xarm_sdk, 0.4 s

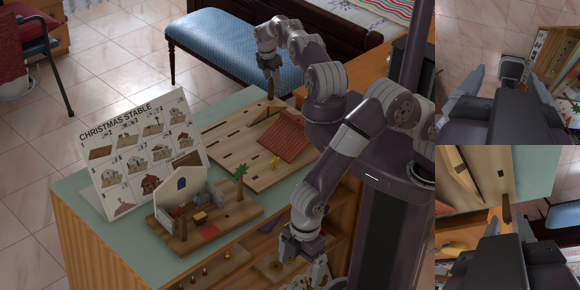R -247 -691 114, -24 1 -97, -3 -100 0, 40. L 509 144 294, 0 0 -100, 0 -100 0, 94. Base. Camera 1380 829 1523, -52 -59 -62, -75 66 0
right.set_servo_cartesian([-246.9, -690.7, 113.8, 179.9, 13.8, -1.7])
right.set_gripper_position(360)
left.set_servo_cartesian([508.7, 143.5, 293.8, -180.0, 0.0, 0.0])
left.set_gripper_position(850)
base.move(0.0, 0.0, 0.0)

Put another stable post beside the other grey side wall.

right.set_servo_cartesian([-247.3, -691.4, 103.9, 179.6, 14.1, -1.8])
left.set_servo_cartesian([508.6, 143.6, 293.9, -180.0, 0.0, 0.0])
